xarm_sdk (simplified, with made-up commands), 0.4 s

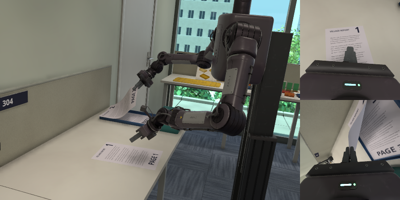R 544 -491 204, 58 46 -67, -53 -41 -74, 2. L 463 45 83, 68 -24 -69, -33 -94 0, 0. Base. Camera 305 1292 602, 7 -97 -25, -99 -10 9
right.set_servo_cartesian([543.6, -490.8, 203.7, -132.4, 0.2, -52.0])
right.set_gripper_position(13)
left.set_servo_cartesian([463.3, 44.8, 83.1, 179.8, -46.2, -19.3])
left.set_gripper_position(0)
base.move(0.0, 0.0, 0.0)

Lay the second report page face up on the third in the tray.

right.set_servo_cartesian([498.8, -511.5, 141.0, -133.0, 0.3, -53.8])
right.set_gripper_position(3)
left.set_servo_cartesian([462.8, 44.8, 83.3, 179.8, -46.2, -19.3])
left.set_gripper_position(10)
base.move(-0.1, -0.1, 0.0)
